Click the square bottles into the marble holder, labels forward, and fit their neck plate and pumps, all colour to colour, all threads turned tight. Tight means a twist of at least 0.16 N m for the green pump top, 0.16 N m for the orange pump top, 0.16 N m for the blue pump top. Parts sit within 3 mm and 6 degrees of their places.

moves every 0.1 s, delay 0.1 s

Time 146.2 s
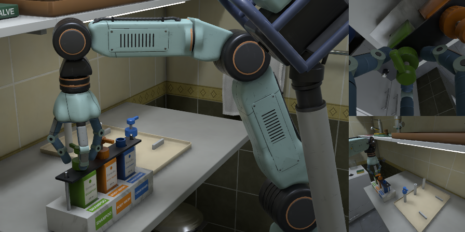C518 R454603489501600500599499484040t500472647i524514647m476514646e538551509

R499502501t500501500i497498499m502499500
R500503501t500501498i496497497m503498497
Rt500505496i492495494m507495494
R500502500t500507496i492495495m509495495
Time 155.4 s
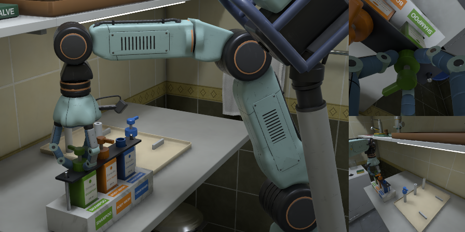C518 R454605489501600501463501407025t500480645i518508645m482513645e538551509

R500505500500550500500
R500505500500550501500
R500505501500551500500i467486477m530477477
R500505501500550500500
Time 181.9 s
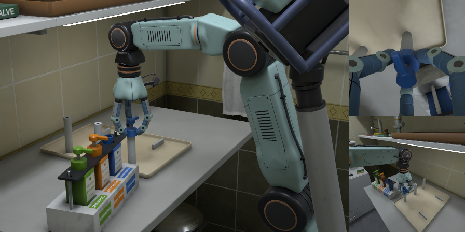C518 R474614564501600500523500403028t500478647i519511647m480510646e545549514

R500484500
R500473500i489494495
R501465500m510495496
R501459500m511495495
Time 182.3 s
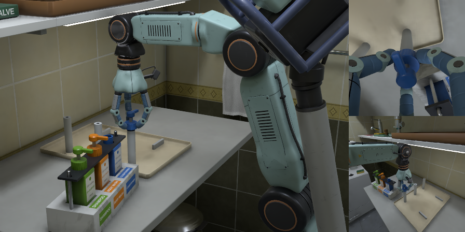C518 R474607564501600500523500403028t500478647i519511647m480511646e545549514

R500456499t500509496i488493494
R499455497
R497459493
R494464480499501499500
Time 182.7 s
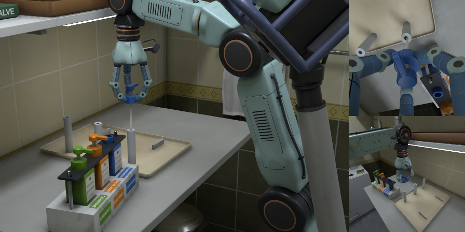C518 R474586563500600500524500403027t500478646i519511647m481511646e541550517

R490473466498501499500
R487483455
R486492452499501500500
R486498451
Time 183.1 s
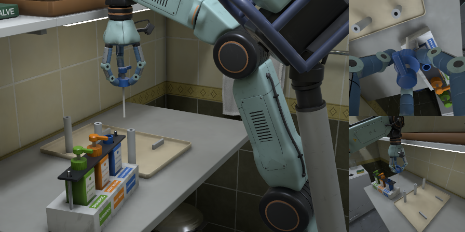C518 R470576550502600499523499403027t500478646i518511647m481511646e540551516

R487502455500501501500
R489503463
R493503474
R496503487
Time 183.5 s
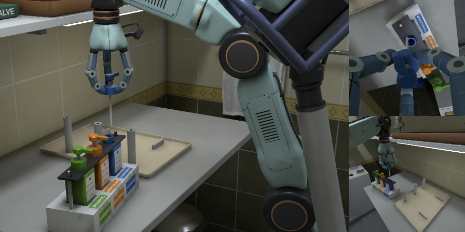C518 R465576531501600500521500402027t500478646i518511647m481511646e541550513

hold
hold
R500500500
R500501500
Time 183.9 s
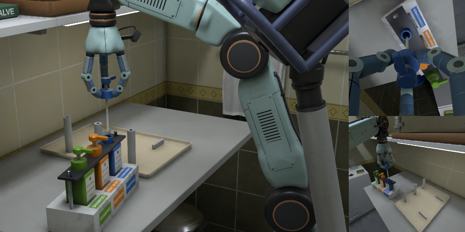C518 R464577527501600499521499402027t500478646i518511647m481511646e541550513

R500504500501500500500
R499508500
R499514499501500499500
R500520500
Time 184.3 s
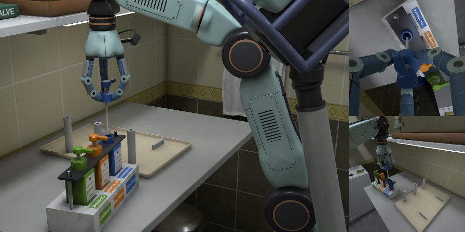C518 R464579527501600500521500402027t500478646i518511647m481511646e542550513

R500525500
R500527500
R500526500
R500525500
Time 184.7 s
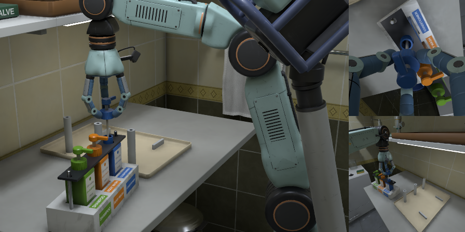C518 R464591527502600501521500402027t500478646i518511647m481511646e545549512

R500520500
R500515500
R500508500
hold
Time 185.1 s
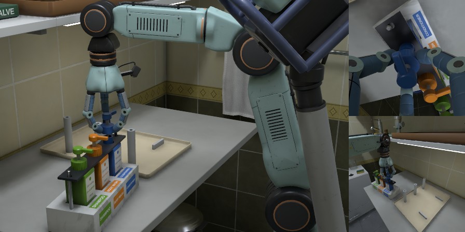C518 R464599527502600501521500402027t500478646i518511647m481511646e547548511

hold
R500501501
R500503501
R500505501
R500506500
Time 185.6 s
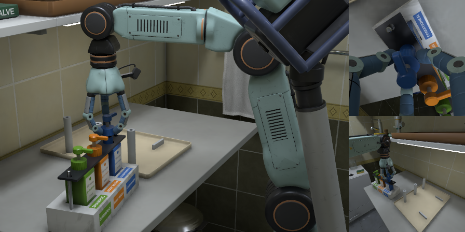C518 R464600527502600501521500402027t500478646i518511647m481511646e547548511

R500506500
R500506500
R500505500
R500504500
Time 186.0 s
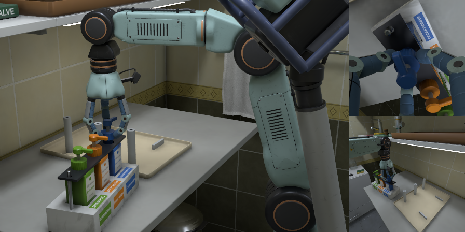C518 R464603527502600501521500402027t500478646i518511647m481511646e548548511

hold
hold
R499500500500515501500
R499501500500530501500
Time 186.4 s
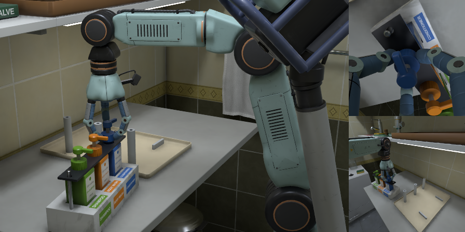C518 R464603527502600501518500402027t500478646i519511647m481511646e548548511

R500501500500540501500
R499501500500548501500
R499501500500551501500
R499502500500551501500t500508497i487494494m509494496
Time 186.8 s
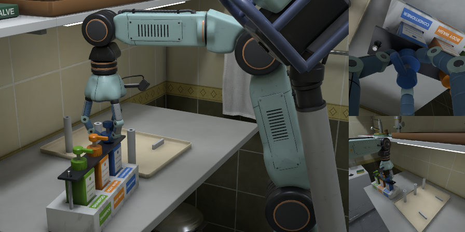C518 R464603527501600500455501411027t500478646i519510647m482512646e548548511

R499502500499552501500
R499502501499552501500
R499502501500553501500
R499502501500551500500
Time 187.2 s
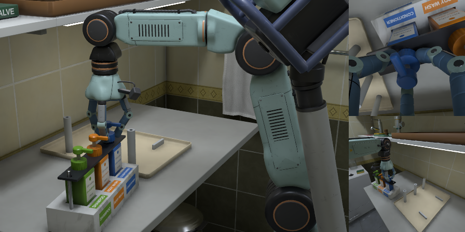C518 R464604527500600500405500469027t500478646i519510647m482511646e548548511

R499502501500551500500
R499502501500552501500i487495495m508493496
R499502501500552501500
R499502501500553500500
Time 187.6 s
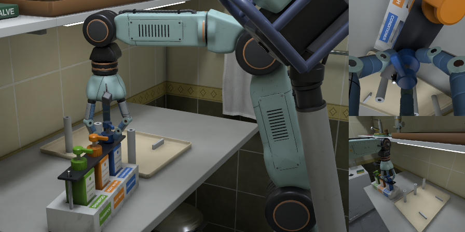C518 R464604527500600500410500544027t500478646i519510647m481511646e548548511

R499502501500553500500
R500502501500552500500
R500502501500552500500
R500502501500552500500
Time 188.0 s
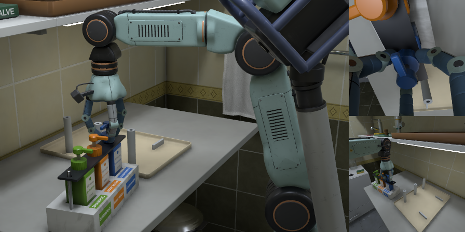C518 R464604528501600500468501595027t500478646i519510647m481510646e548548511

R500502501500552501500
R500502501500551501500
R500502501500551500500
R500502501500552499500
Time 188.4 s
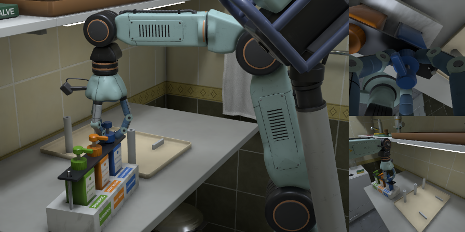C518 R464604528500600499544501590027t500478646i518510646m480510646e549548511

R501502500500552500500
R501502500500551500500
R500502500500544500500
R500502500500534499500
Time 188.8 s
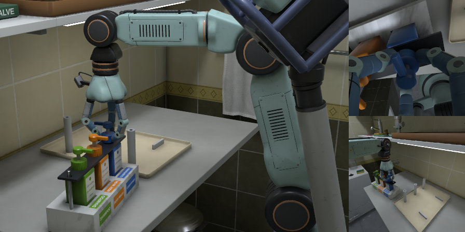C518 R464604528500600499594500534027t500478646i518510646m480510646e549548511

R500502500500520499500
R500502500500507500500
Rt500509496i489495495m511495496
hold
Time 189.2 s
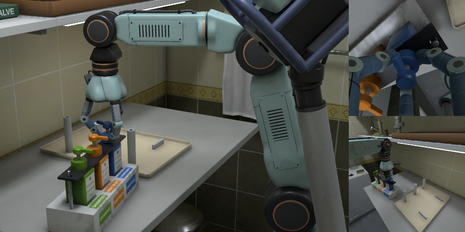C518 R464604528500600499600500509027t500478646i518510646m480510646e549548511

Rt500507497i492496496m508496497
Rt500502500i497498499m503498499
Rt500498500i501500500m499500500
Rt500497500i502501500m497501500
Rt500495500i504503500m496502500
Rt500495500i506504500m495503500
Rt500497500i505503500m498503500
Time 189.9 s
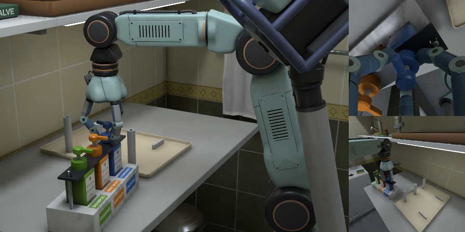C518 R464605528500600499600500509034t500474646i520512647m477511646e549548511

hold
R500497500i501500500
R500484500500496500500
R500471500500492500500
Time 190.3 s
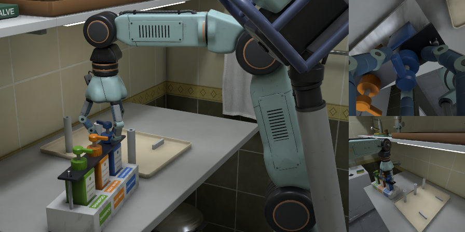C518 R464604528500600499600500509041t500471646i525515647m475514646e549548511

R501470499500487499500
R501475499500481499500
R500486499500468500500
R500496500500455500500
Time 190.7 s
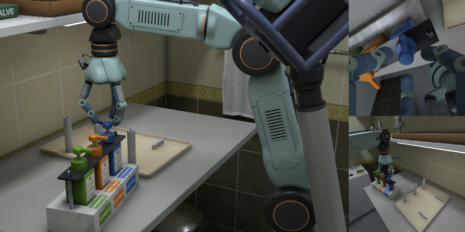C518 R464592527501600499596499529041t500472646i525514647m475514646e547548512

R500500500500449500500
R499500500500448500500
R500500500500448500500
R500500500500447500500
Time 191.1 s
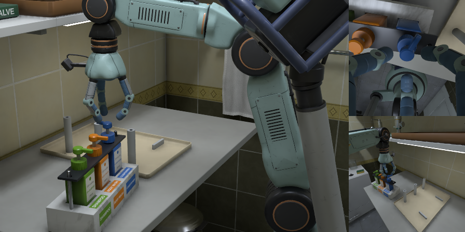C518 R464591527500600500553500585041t500472646i525514647m475514646e547548512

R500500500500448500500
R500500500500448500500
R500500500500447499500
R500500500500447499500
